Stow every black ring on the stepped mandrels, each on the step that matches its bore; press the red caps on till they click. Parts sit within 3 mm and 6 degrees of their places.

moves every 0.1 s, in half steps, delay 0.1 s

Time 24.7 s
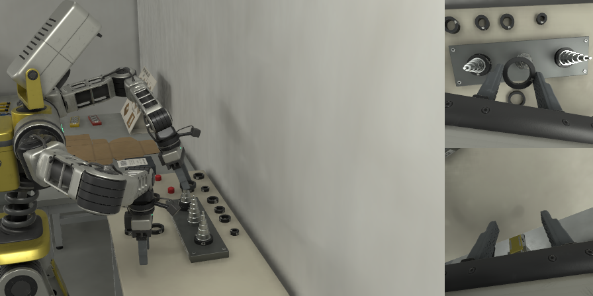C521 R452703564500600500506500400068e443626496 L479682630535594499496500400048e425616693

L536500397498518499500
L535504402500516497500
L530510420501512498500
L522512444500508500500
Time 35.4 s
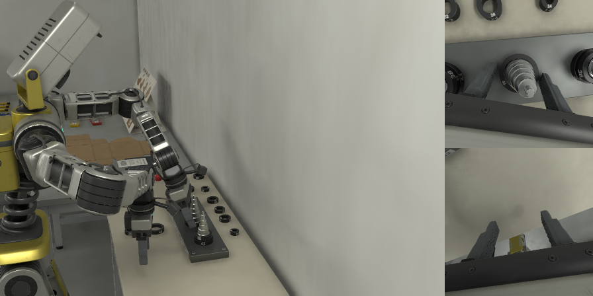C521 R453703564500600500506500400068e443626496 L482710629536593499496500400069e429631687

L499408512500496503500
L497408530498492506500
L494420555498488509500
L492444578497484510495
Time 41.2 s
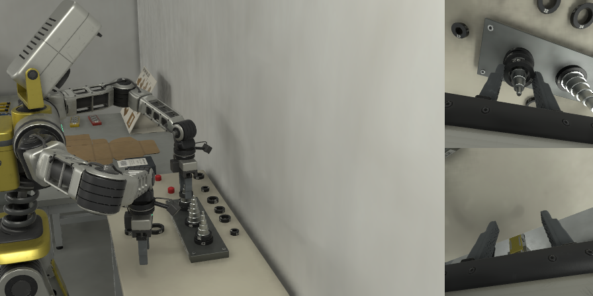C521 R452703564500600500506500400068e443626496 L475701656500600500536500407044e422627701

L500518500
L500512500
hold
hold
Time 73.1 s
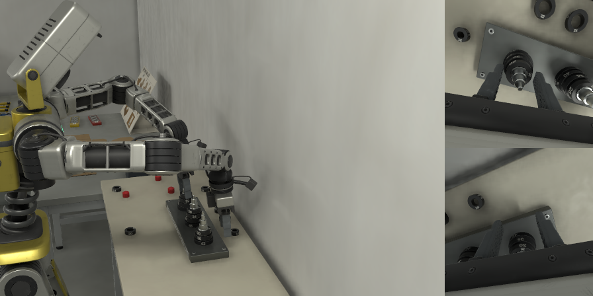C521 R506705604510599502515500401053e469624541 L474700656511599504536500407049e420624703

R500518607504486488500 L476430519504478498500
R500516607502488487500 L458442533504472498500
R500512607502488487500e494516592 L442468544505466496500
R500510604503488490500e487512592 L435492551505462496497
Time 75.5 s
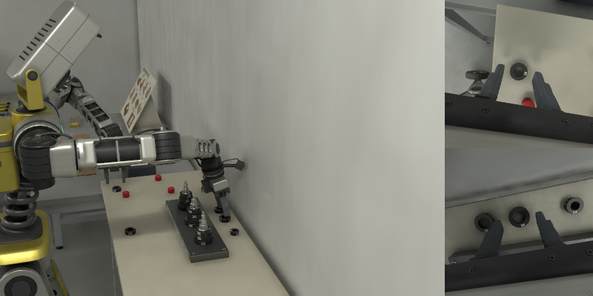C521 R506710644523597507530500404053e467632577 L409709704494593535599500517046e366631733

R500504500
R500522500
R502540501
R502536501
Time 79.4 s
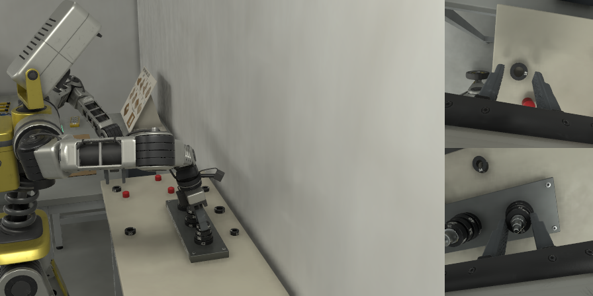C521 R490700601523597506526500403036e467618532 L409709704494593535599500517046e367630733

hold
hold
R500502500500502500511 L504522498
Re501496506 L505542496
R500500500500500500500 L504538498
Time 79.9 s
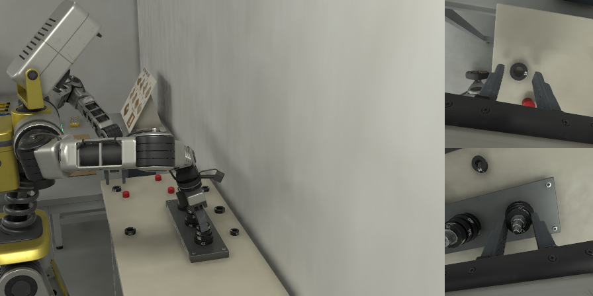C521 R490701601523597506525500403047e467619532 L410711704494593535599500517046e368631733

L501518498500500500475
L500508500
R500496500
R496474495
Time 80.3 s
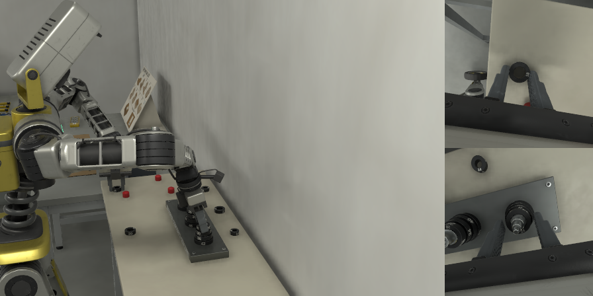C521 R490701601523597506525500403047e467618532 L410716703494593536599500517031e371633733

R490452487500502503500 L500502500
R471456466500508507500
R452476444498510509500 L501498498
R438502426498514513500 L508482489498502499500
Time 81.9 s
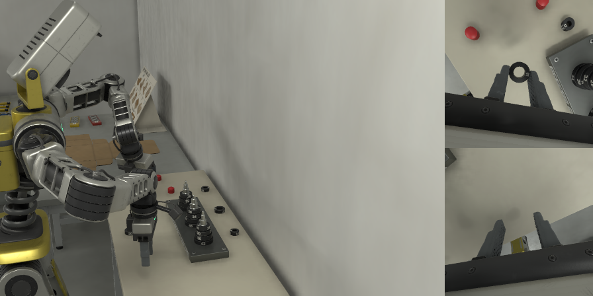C521 R455703560500600500498500400047e439627492 L440698666516593532590500456031e410625714

L550482435500538500500
L549482434498538499500
L549482434498538499500
L552482434500538500500
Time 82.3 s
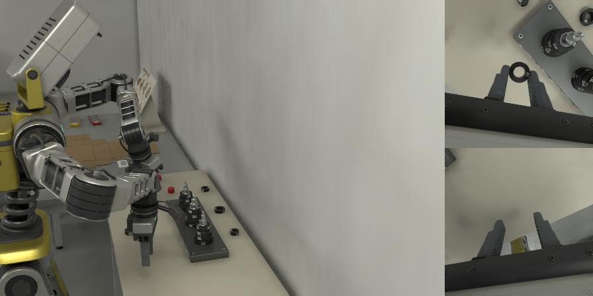C521 R455703560500600500498500400047e439627493 L451693652524593526574500433031e419623705

L552484434500538500500
L550484433498538499500
L551484431498540499500
L554482428500540497500
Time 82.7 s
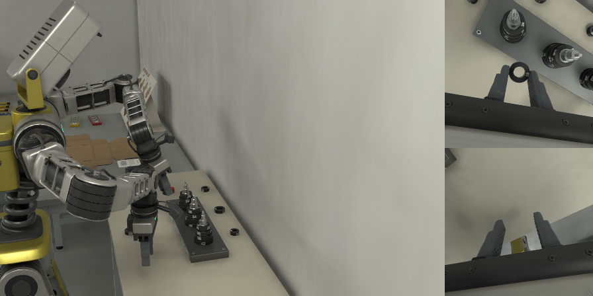C521 R455703560500600500498500400047e439627493 L462690638530594519552500415031e425622695

L555482426500538497500
L558482421500538500500
L561484418500538500500
L562486414498538499500
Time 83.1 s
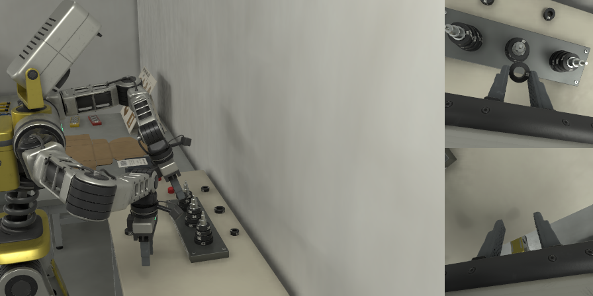C521 R455703560500600500498500400047e439627493 L475686622534593509525500403031e430621683

L562488414498534499500
L552494427498526499500
L539500447498518499500
L520502473498510499500
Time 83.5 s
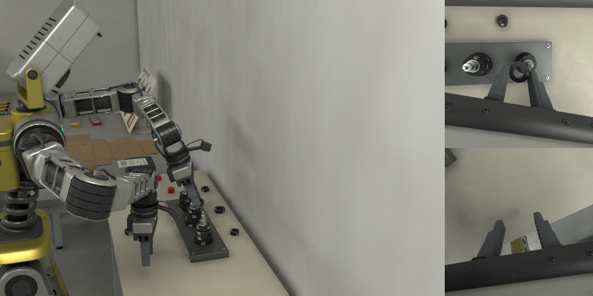C521 R455703560500600500498500400047e439627493 L487684604535594501501500400031e434623668

hold
L500500500
hold
L500504500
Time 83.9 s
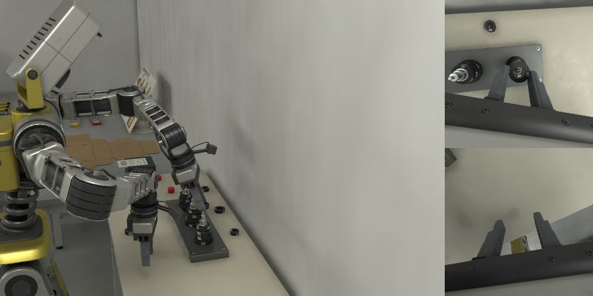C521 R455703560500600500498500400047e439627493 L490684601536593498497499400031e435624664

L498522499
L496540499
L497542500
L500532500
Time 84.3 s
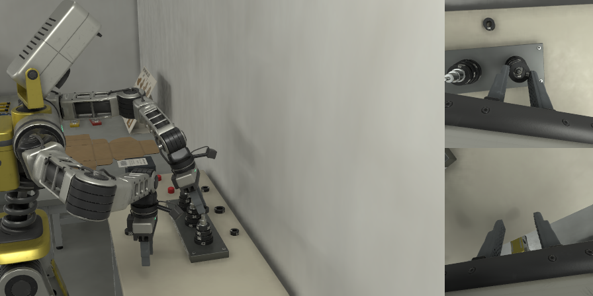C521 R455703560500600500498500400047e439627493 L490689601536593498497499400031e435626664

L500522500
L500518500
L500518500
L500518500
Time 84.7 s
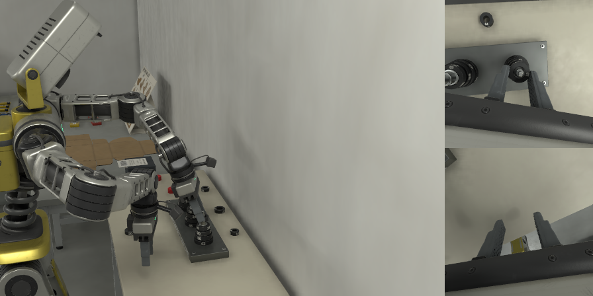C521 R455703560500600500498500400047e439627493 L490694601536593498497499400031e435629664

L500512500
hold
hold
L500502500500500500510
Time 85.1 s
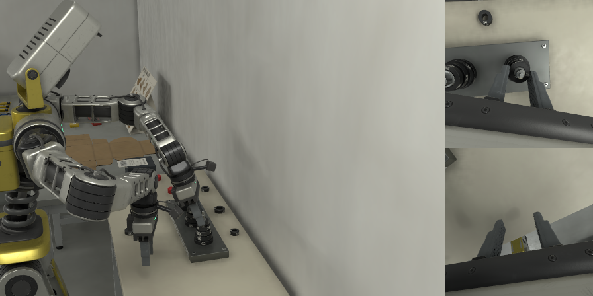C521 R455703560500600500498500400047e439627493 L490697601536593498497499400031e435631663

hold
hold
hold
L500482500
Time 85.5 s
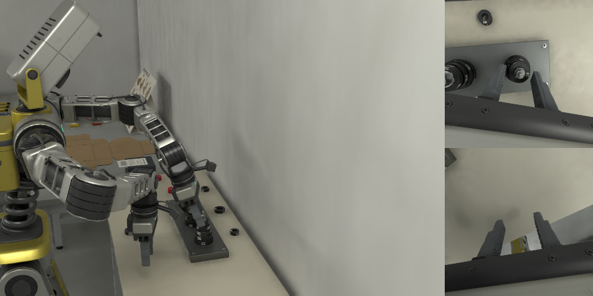C521 R455703560500600500498500400047e439627493 L490697601536593498497500400041e435631663

L500450500
L500420507
L496404515
L493410537
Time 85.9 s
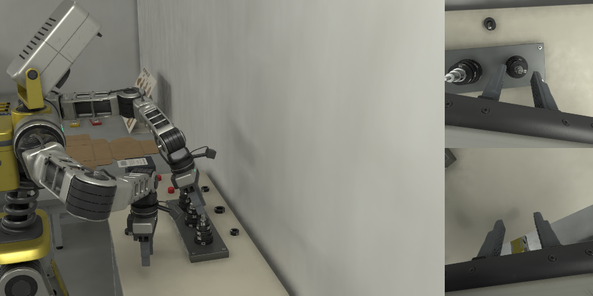C521 R455703560500600500498500400047e439627493 L489685602536593498497499400041e435626665

L487428565
L482452589
L479476602502498501500
L477496608502498501497
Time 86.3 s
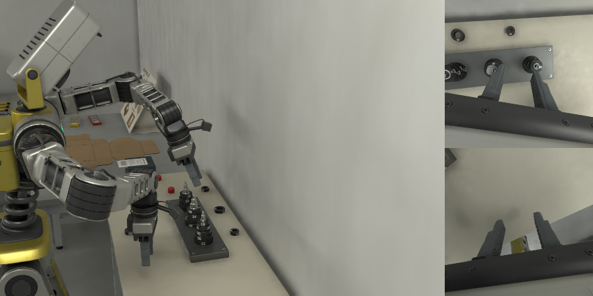C521 R455703560500600500498500400047e439627493 L486671617536593498497500400041e431617678

L479508609
L479520609500498500500
L479528606
L478534603502498501500
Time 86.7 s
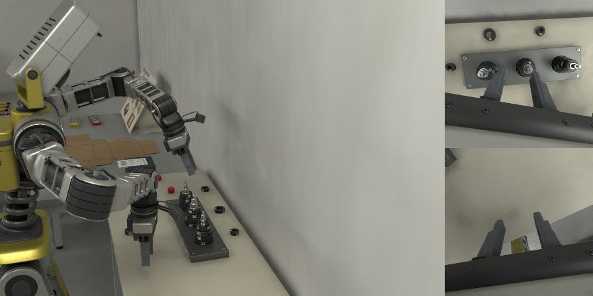C521 R455703560500600500498500400047e439627493 L481673640536593499498500400038e423617698

L479540602
L479546599500498500500
L480550597500496500500
L480558595e445524547
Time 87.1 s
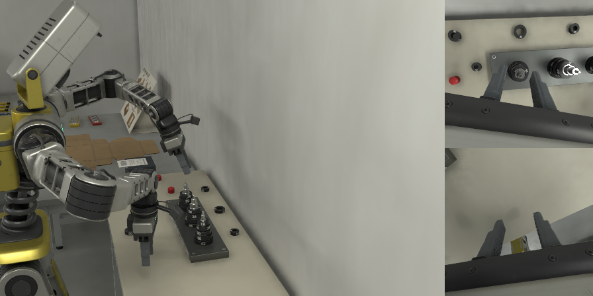C521 R455703560500600500498500400047e439627493 L476682661536593500499500400038e410622714

L482564589e447526541
L483572580e453532533
L486582572500498500500e458534526
L489580554e475534514
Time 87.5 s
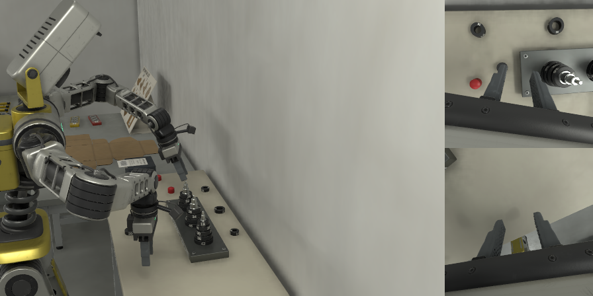C521 R455703560500600500498500400047e439627493 L472697680536593500500500400038e399628723

L493568532e488526506
L496546515
L499522504
hold
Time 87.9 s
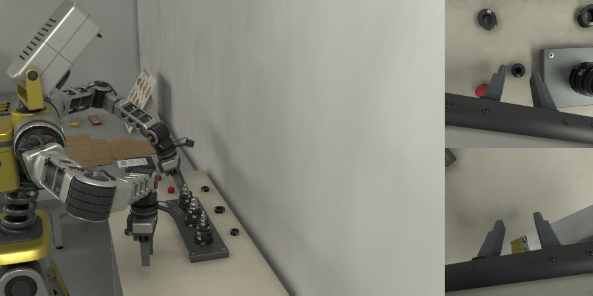C521 R455703560500600500498500400047e439628492 L471709686536593500501500400038e395634725

hold
hold
L500522500
L500540500
L500536500
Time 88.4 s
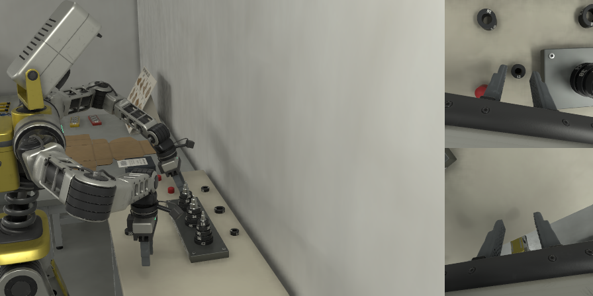C521 R455703560500600500498500400047e439628493 L471711686536593500501500400038e395635724

L500518500500500500477
L500508500
hold
hold
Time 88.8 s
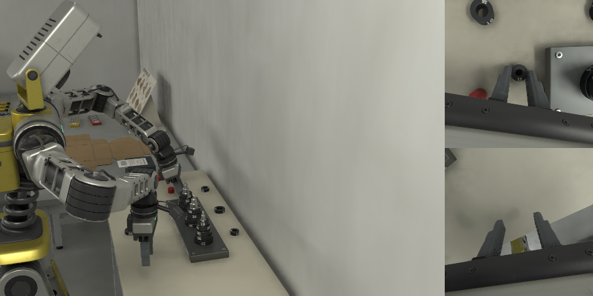C521 R455703560500600500498500400047e439628493 L471716686536593500501500400024e396637724

hold
L500502500
L500496500
L500470500
L501436498
L502410491500502500500
L505400479500504500500
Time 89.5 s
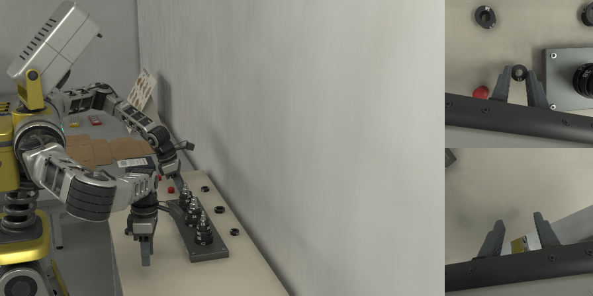C521 R455703560500600500498500400047e439628493 L471710686536593500501500400024e395634725

L511406456500508500500
L516418432500510500500
L519436414500512500500
L520450403500514500500e561472455
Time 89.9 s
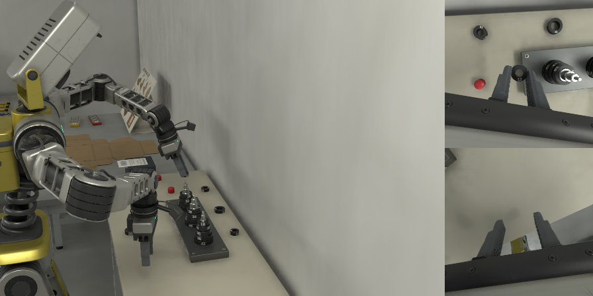C521 R455703560500600500498500400047e439628493 L473690677536593498496500400024e398626723

L522462397500514500500e563474449
L521472394500516500500e562478444
L523480392500516500500e562488436
L523486392500516500500
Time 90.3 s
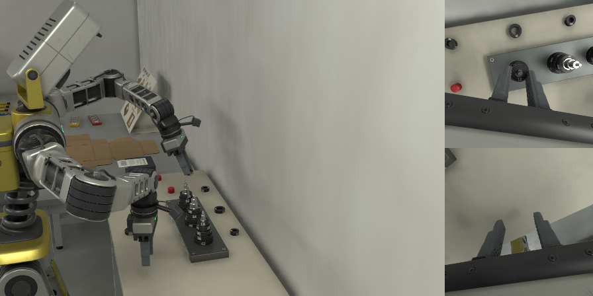C521 R455703560500600500498500400047e439627493 L478681655536593495485500401024e411621713

L524492391500516500500
L524496391498516499500
L522498389498514499500
L521502391498514499500
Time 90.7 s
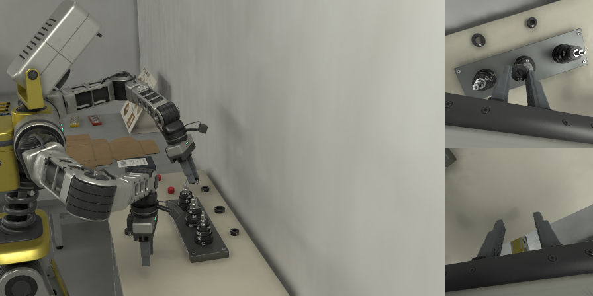C521 R455703560500600500498500400047e439627493 L483679632534593491474500404024e424621697

L523508392500512500500
L522512399500510500500
L518516416498508499500
L512518440498506499500
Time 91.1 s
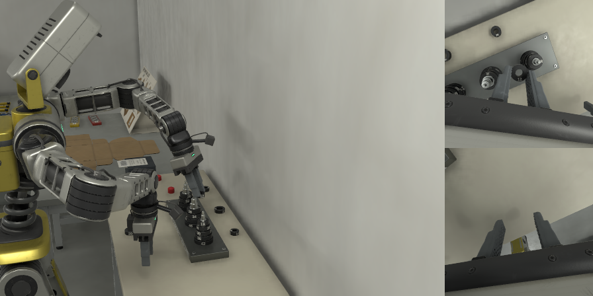C521 R455703560500600500498500400047e439627493 L488681609533594488465500406024e432623677

L507512470
hold
hold
hold
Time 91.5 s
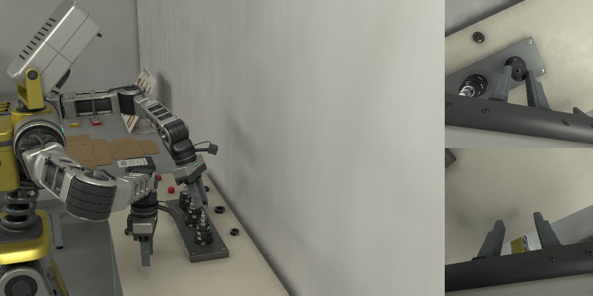C521 R455703560500600500498500400047e439627493 L490683601533593487463500407024e434625670

L500512500
L500524500
L500530500
L500526500
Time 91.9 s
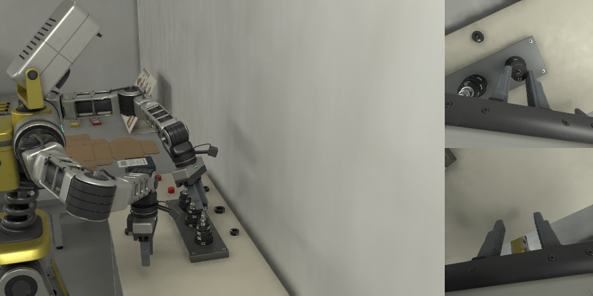C521 R455703560500600500498500400047e439627493 L490686601533593487463500407024e434626670

L500522500
L500518500
L500518500
L500520500
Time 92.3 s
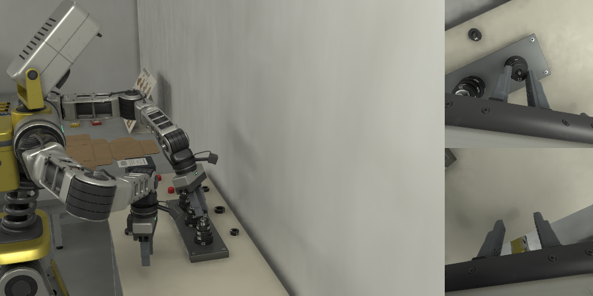C521 R455703560500600500498500400047e439627493 L490691601533593486463500407024e434629669

hold
L500504500
hold
hold
L500502500500502500511
